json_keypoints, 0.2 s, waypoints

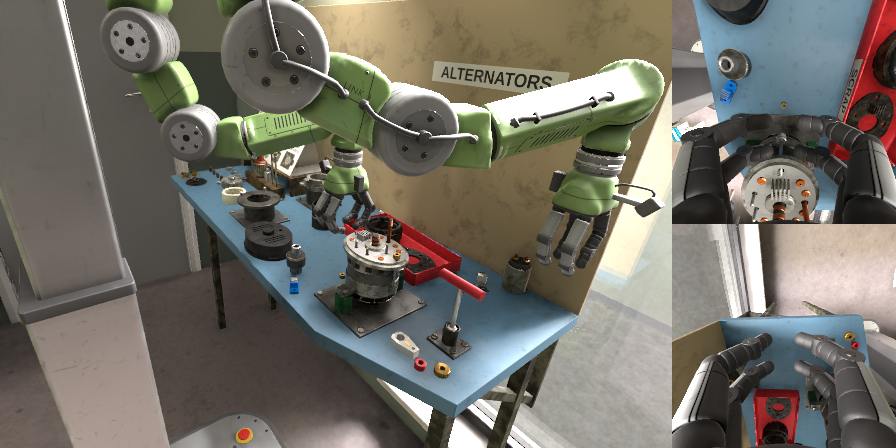R 526 -376 195, 0 0 -100, -100 1 0, 24, tips 19 -20 146, 18 20 147, -18 20 146, -18 -20 147. L 370 10 124, -1 0 -100, 100 0 -1, 22, tips 18 19 131, 18 -19 131, -18 -19 131, -18 19 131. Base. Camera -97 -591 500, 54 72 -43, 81 -58 4
{"right": {"points": [525.9, -376.0, 314.9, 548.0, -376.1, 194.9, 503.9, -375.7, 194.9], "thumb": [18.6, -20.1, 146.5], "index": [18.4, 20.0, 146.7], "middle": [-18.4, 19.9, 146.4], "ring": [-18.4, -20.1, 146.7]}, "left": {"points": [370.3, 10.2, 244.1, 390.6, 10.1, 123.9, 348.5, 10.1, 124.2], "thumb": [18.4, 18.8, 130.7], "index": [18.4, -19.3, 130.8], "middle": [-18.4, -19.0, 130.7], "ring": [-18.4, 18.5, 130.6]}, "base": [0.0, 0.0, 0.000]}

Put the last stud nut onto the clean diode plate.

{"right": {"points": [525.9, -375.7, 314.9, 548.3, -375.9, 194.9, 503.7, -375.5, 194.9], "thumb": [18.6, -20.3, 146.5], "index": [18.4, 20.2, 146.3], "middle": [-18.4, 20.3, 146.5], "ring": [-18.4, -20.2, 146.4]}, "left": {"points": [369.7, 19.0, 187.7, 390.9, 19.4, 67.7, 348.8, 18.6, 67.6], "thumb": [18.4, 19.4, 130.9], "index": [18.4, -19.3, 130.9], "middle": [-18.4, -19.2, 130.8], "ring": [-18.4, 18.8, 130.7]}, "base": [-0.1, 0.0, 0.000]}
